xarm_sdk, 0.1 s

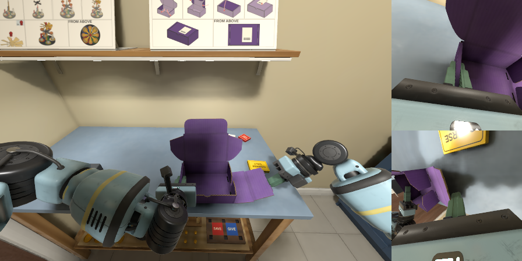R 515 -256 36, 2 61 -79, -2 -79 -61, 0. L 531 50 47, 87 -4 -50, -3 -100 4, 9. Base. Camera 232 0 466, 83 0 -56, 0 -100 0
right.set_servo_cartesian([514.6, -255.9, 35.9, -142.2, 0.0, -1.7])
right.set_gripper_position(0)
left.set_servo_cartesian([530.7, 50.3, 46.9, 175.8, -60.0, 2.2])
left.set_gripper_position(67)
base.move(0.0, 0.0, 0.0)

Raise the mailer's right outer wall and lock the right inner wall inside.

right.set_servo_cartesian([526.4, -240.5, 63.5, -144.9, -6.0, -5.4])
left.set_servo_cartesian([530.7, 48.6, 41.0, 178.9, -60.0, -0.5])
left.set_gripper_position(31)
base.move(0.0, 0.1, 0.0)
